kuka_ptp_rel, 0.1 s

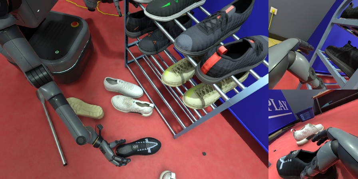R joints 22 19 41 38 107 -22 -50, 652 -504 69, 83 33 -46, 44 -88 17, 88, tips 17 -6 124, 28 98 125, 6 99 125, -17 99 121. L joints -17 50 -32 138 -48 -52 146, 479 177 393, 78 -50 -37, -60 -77 -23, 96, tips 17 13 122, 29 -106 123, 6 -107 125, -18 -107 121. Torso joints 36. Camera 677 -582 935, -7 46 -89, 97 25 5

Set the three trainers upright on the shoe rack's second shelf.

R: PTP_REL {A1 -0.03, A2 -0.11, A3 0.16, A4 0.12, A5 -0.23, A6 -0.06, A7 0.08}
R: GRIP(87.2)
L: PTP_REL {A1 0.01, A2 0.09, A3 -0.04, A4 -0.07, A5 -0.11, A6 0.02, A7 0.20}
SET_torso({t1 -6.7})
